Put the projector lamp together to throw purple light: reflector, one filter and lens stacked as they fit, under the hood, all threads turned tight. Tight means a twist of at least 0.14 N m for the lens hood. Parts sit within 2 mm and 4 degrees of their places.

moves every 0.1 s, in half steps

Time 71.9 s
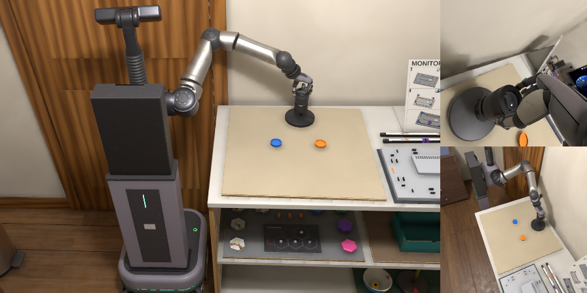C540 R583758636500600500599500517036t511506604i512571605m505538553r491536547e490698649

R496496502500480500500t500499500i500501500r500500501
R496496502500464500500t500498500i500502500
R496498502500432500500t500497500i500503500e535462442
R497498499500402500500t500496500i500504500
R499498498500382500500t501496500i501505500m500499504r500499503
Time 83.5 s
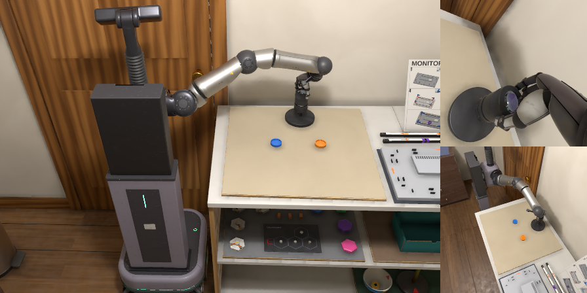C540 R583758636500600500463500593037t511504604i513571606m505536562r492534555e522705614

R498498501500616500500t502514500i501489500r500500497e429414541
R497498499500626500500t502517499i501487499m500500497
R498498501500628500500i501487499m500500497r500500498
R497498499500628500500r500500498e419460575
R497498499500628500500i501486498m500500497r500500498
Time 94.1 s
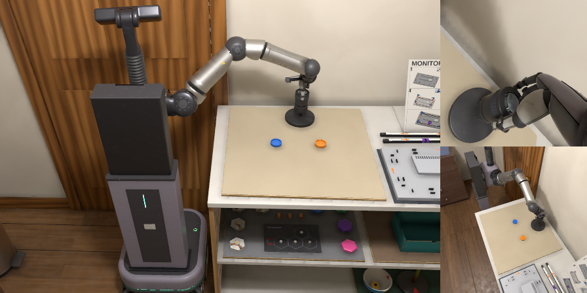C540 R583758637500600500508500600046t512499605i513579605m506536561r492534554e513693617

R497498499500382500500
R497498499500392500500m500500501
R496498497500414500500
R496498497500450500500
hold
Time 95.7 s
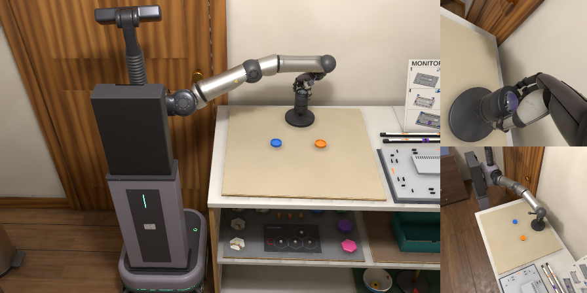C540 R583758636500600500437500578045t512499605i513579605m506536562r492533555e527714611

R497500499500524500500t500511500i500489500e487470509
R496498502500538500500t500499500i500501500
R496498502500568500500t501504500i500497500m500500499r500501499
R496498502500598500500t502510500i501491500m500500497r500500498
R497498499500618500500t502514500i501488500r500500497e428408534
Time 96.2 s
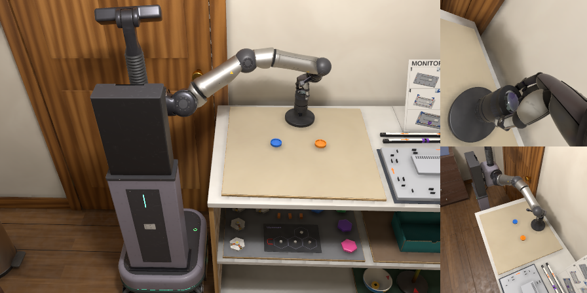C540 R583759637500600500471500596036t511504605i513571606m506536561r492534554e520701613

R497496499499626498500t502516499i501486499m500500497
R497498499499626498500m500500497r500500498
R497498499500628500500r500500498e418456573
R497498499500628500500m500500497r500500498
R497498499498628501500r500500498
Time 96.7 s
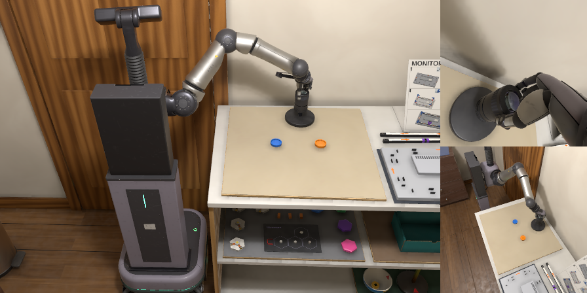C540 R583759636500600500561500579034t511507605i513571606m506536557r492534551e503688626

R496498500497626499500e424530615
R497498499499620498500m500500498r500501498
R498498501501584497500
R498498501501544497500
R498496501500514500500i501484498m500501499r500501499
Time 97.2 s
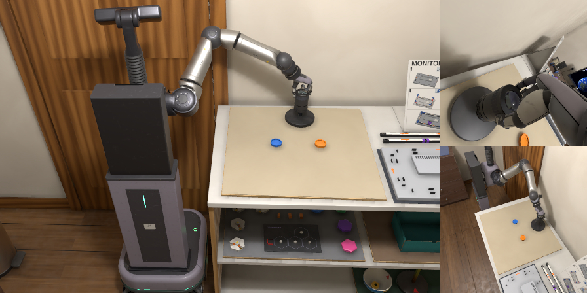C540 R583759636500600500598500518034t511507604i513572606m506536554r492534548e490695645

hold
hold
hold
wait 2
R496496500500496500500t501507500i501493500
R496496500500490500500t500501500i501500500
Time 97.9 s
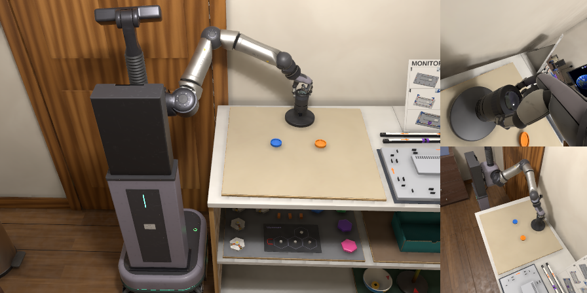C540 R583759636500600500599500516035t512507604i513571605m506537553r492535547e490695646

R496496500500480500500t500498500i500501500
R496496500500464500500t500497500i500502500e517476467
R497496499500434500500t500496500i500503500
R497498499500402500500t500494500i500506500m500500502r500499502
R497498499500382500500t501496500m500500505r500499504e572472394
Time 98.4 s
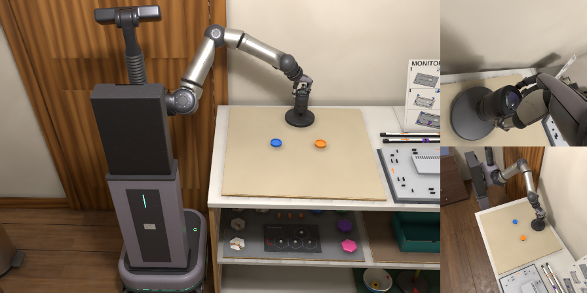C540 R583758636500600499587501550042t511502605i513576605m506537554r492535548e496689635

R497498499502374499500i500503500r500498505
R498498501502372499500t501499500m500500505r500499505
R498500501502372499500m500500504r500500504e585544425
R497500499500372500500m500499504
R497500499500374500500
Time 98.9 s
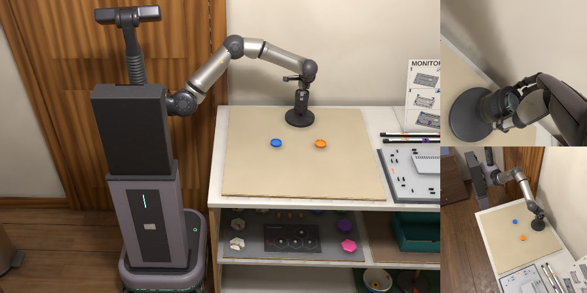C540 R583758636500600500508500600046t513499604i513579605m506537561r492534555e513693617

R496498500500382500500r500500501
R496498500500390500500
R496498497500416500500
R496498497500450500500
hold
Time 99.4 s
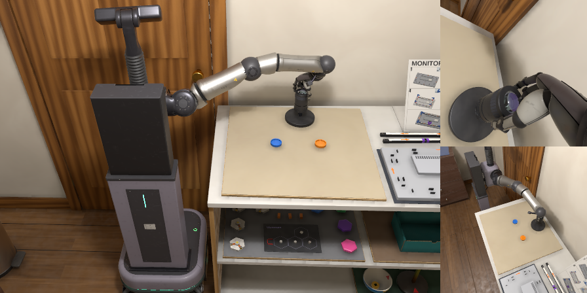C540 R583758636500600500439500579046t513499605i513579605m506536562r492534555e526712611

hold
hold
hold
R498500501500506500500t500508500i500492500
R498500501500512500500t500512500i500488500
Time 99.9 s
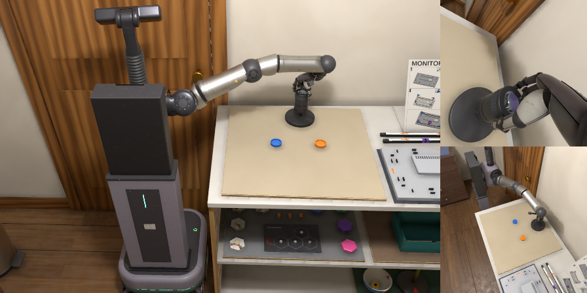C540 R583758636500600500438500578044t513501605i513578605m506536562r492534555e527713611

R498498501500524500500t500511500i500488500
R498498501500538500500t500501500i500501500e478456509
R496498502500568500500t501505500i500496500m500500498r500500498
R498498501500598500500t501511500i500490500m500500497
R498496501500618500500t502513500i501489500r500500497e427406533
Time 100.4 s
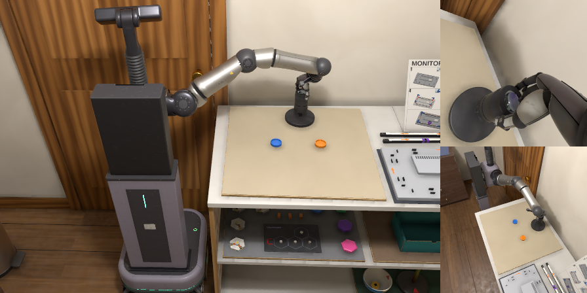C540 R583759636500600500471500596036t512505604i513570606m506536561r492534554e520701613

R497496499500626500500t502517499i501487499m500500497
R497498499499628498500m500500497r500500498e419436561
R497498499499628498500r500500498
R497498499499628498500i501486499m500500497r500500498e419476588
R497498499500628500500t503515499i501485498r500500498
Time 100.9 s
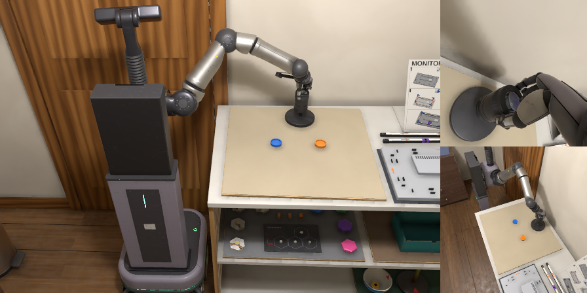C540 R583759636500600500561500579034t511507605i513571606m506536557r492534551e503687625

R497498499500628500500
R497498499500620500500m500500498r500501498e434558621
R498498501499584498500
R498498501499544498500
Rt501513499i501485499m500501499r500501498
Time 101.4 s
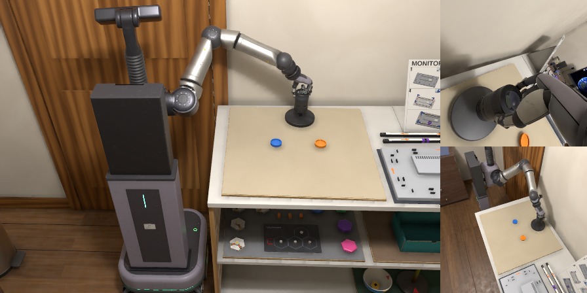C540 R583759636500600500599500516034t513507605i513572605m506536554r492535548e490695646

hold
hold
R498496501500496500500t501510499i501488499
R498496501500490500500t500503500i500496500
R498496501500480500500t500499500i500501500r500500501
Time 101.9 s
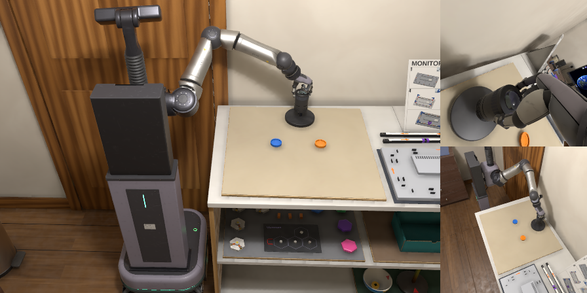C540 R583759636500600500599500517035t513506604i513572605m506537553r492536547e491695645

R497494499500464500500t500498500i500503500
R496496500500432500500t500497500i500503500
R497498499500402500500t500496500i500504500e556458402
R498500501500380500500t500495500i500505500m500499504r500499503
R498498501502374499500m500500505r500499504
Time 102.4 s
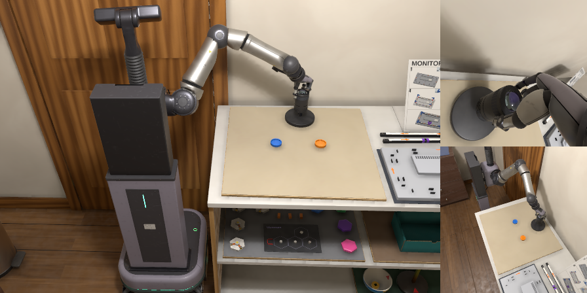C540 R583758636500600499576501565043t513502605i512577605m506537554r492535548e499687630

R498498501502372499500m500500506r500499505e581522412
R496498500502372499500m500500505r500499505
R497498499500372500500m500500504e583570456
R497500499500374500500
R497500499500382500500r500500501e574600474
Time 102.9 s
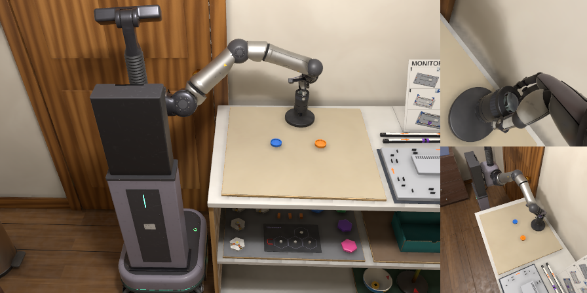C540 R583758636500600500489500599046t513499604i512579605m506537561r492534555e517697615

R496500500500392500500m500500501
R495498498500414500500
R495496498500450500500
R496496497
hold
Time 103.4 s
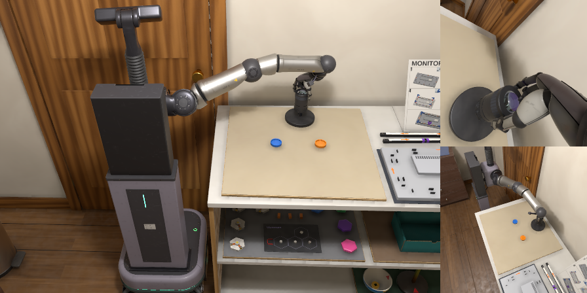C540 R583758636500600500437500578046t513499604i512579605m506537562r492534555e527714612

hold
hold
R496500502500504500500t499507500i500492500
R497500504500510500500t499512500i500488500
R497500504500522500500t500511500i500488500
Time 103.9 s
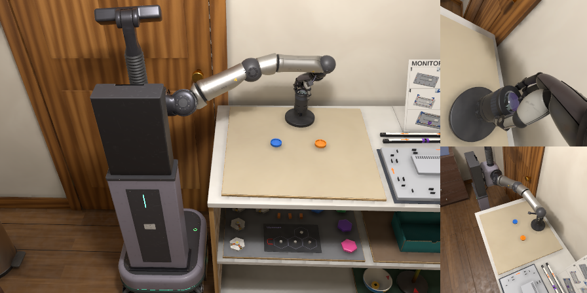C540 R583759636500600500439500579038t512504605i512572605m506537562r492534555e526713612

R496498502500536500500t500502500i500499500
R496498502500562500500t501506500i501497500m500500498r500500498
R498498501500586500500t501509500i501495500m500500497
R498498501500602500500t502512500i501492500r500500497
R497498499500608500500i500492500m500500497e432424534
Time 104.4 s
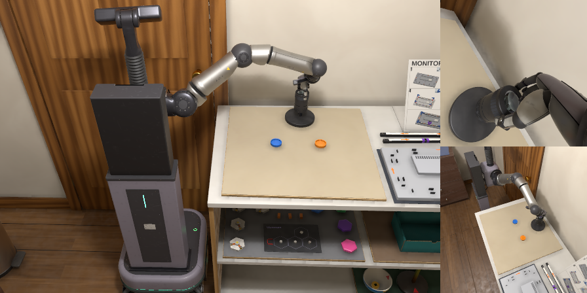C540 R583759636500600500491500600036t511505604i513570605m506537559r492534553e518698614

R498498501499610498500m500500497r500500498
R498498501499610498500r500500498
R498498501499608498500m500500497r500500498e431464564
R497498499500608500500i500491499r500500498
R498498501500608500500
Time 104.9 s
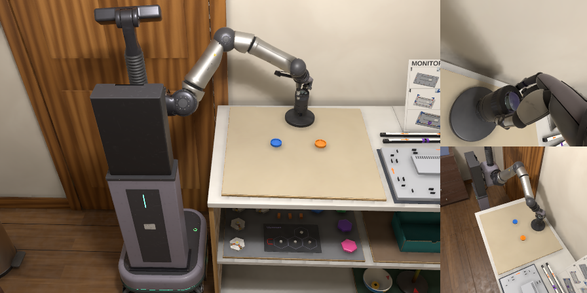C540 R583759636500600500567500574035t512506605i512571605m506537555r492534550e503687625

R498498501500604500500m500500498r500501498e439516592
R498498501499572498500
R498498501499538498500
Rt505509500m500501499r500501499
hold
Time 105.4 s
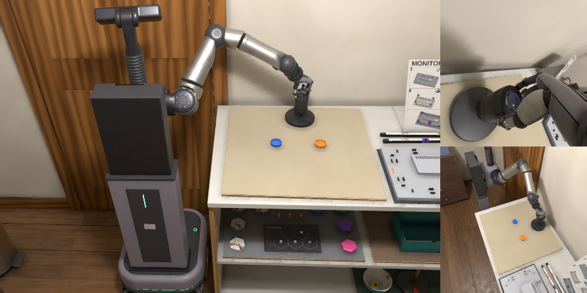C540 R583759636500600500591500542035t510506604i513571605m506537553r492535548e495690638

Rt507510500m500501499r500501499
Rt507512499i500488499
R497498499500502500500t507517498i501483498
R497498499500506500500t507518498i501482498
R497498499500512500500t506519498i500481498
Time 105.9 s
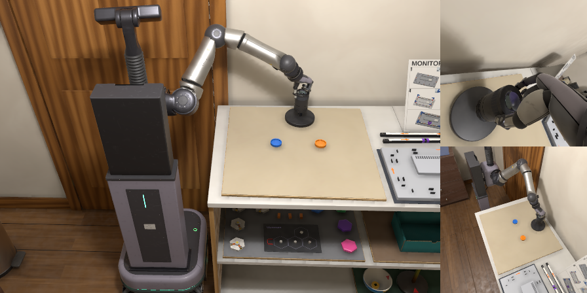C540 R583759636500600500591500542035t511507604i513571605m506538553r492536547e494690638

R498498501500518500500i500481498
hold
hold
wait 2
R497496499t504510500i500491500
Rt500501500i500500501
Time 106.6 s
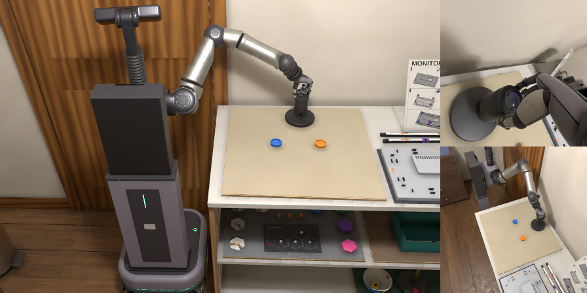C540 R583759636500600500594500535035t511507604i513571606m506538553r492536547e493691640

R497494499t500498500i500501500
Rt500497500i500502500
R497492499t501496500i500503499
R497488499t501493500i500508500m500499502r500499502
R495468498t501490500i500511500m500500505r500499504
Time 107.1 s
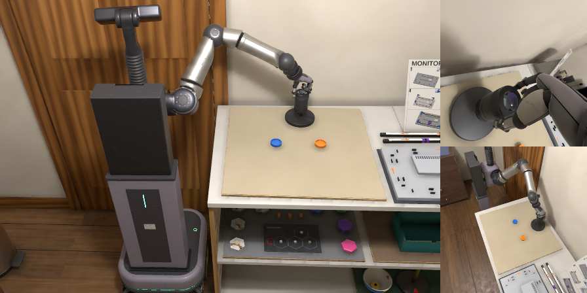C540 R583757636500600500594500535045t511500604i513579606m506537554r492535548e493691640

R487444497501502497500t501492500m500500505r500498505
R463424489504502487500t501496500m500500505r500499505e443468498
R436416481508500476500t501499500m500500504r500499504e410450490
R415424474511500465500m500499504r500500503e386438475
R407440471512500462500e380440462
